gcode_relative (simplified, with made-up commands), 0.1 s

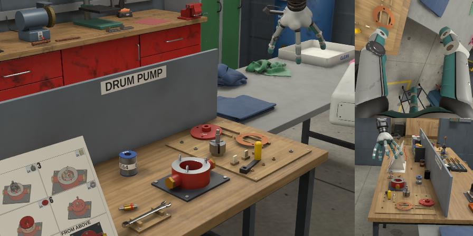R 376 -346 1235, 5 -47 -88, -80 -54 24, 158, tips 0 -90 147, 85 -28 147, 53 73 147, -53 73 147, -85 -28 147. Base. Camera 7 1393 1613, 40 -85 -35, -91 -42 -1

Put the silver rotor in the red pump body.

G91 G1 X-0.2 Y-0.7 Z-0.2
M100 (base) 2.3 2.9 0.0
